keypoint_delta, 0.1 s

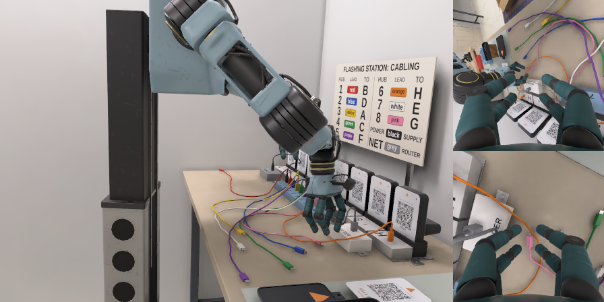R 261 350 907, 10 98 -14, -82 0 -57, 21, tips 19 -18 131, 19 20 131, -19 19 131, -19 -19 131. L 197 193 1109, -2 71 -71, 1 71 71, 39, tips 18 28 131, 19 -28 131, -19 -27 131, -19 27 131. Base. Camera 407, 1 18 98, 100 -3 0

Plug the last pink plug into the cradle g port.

R502516494486501489514501509t500511496i500482494m500482493r500517494 L500500500500497497500503503i500500500m500500500r500500500 B500500500
